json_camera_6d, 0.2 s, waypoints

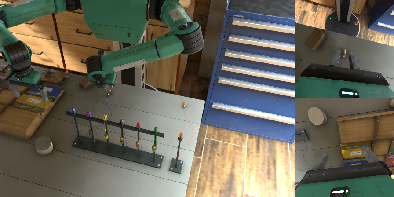R -461 -8 1176, -2 72 69, -98 -17 14, 110. L -183 -63 1352, 9 29 95, 98 17 -14, 30. Camera 957, 2 -72 -69
{"right": {"position": [-0.461, -0.008, 1.176], "rotation": [-0.219, 0.675, -0.705, -0.976, -0.165, 0.145], "gripper": 0.110}, "left": {"position": [-0.183, -0.063, 1.352], "rotation": [0.201, -0.943, 0.264, 0.976, 0.169, -0.140], "gripper": 0.030}}

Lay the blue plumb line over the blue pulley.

{"right": {"position": [-0.460, -0.008, 1.176], "rotation": [-0.219, 0.674, -0.706, -0.975, -0.166, 0.145], "gripper": 0.110}, "left": {"position": [-0.183, -0.062, 1.356], "rotation": [0.183, -0.946, 0.267, 0.979, 0.151, -0.134], "gripper": 0.030}}
